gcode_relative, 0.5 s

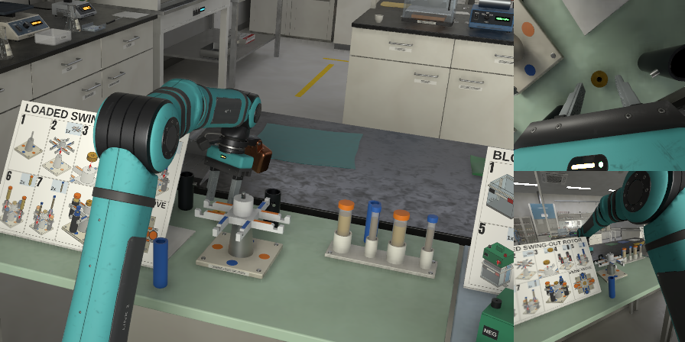R 771 -225 849, -19 17 -97, 67 74 -1, 56. Camera -808 -219 1570, 92 -5 -38, -3 -100 6

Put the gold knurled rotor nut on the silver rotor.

G91 G1 X-3.1 Y1.7 Z-16.0 A0.8 B0.0 C0.0 S55.7
